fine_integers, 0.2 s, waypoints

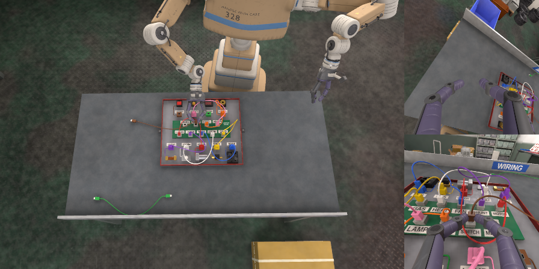R 554 -168 58, 88 13 -46, 17 -98 5, 8, tips 0 -13 146, 0 12 146. L 464 354 283, 59 -2 -81, 53 -74 41, 28, tips 0 22 146, 0 -22 147. Base. Camera 1115 -37 1437, -33 -6 -94, -16 99 0
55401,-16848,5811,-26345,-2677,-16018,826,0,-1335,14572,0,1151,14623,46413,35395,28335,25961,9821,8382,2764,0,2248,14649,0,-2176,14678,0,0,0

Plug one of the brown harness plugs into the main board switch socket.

55794,-16891,4976,-26344,-2679,-16016,0,0,-129,14069,0,-644,13821,46396,35313,28367,25906,9826,8388,2768,0,2284,14649,0,-2236,14698,-15,9,5
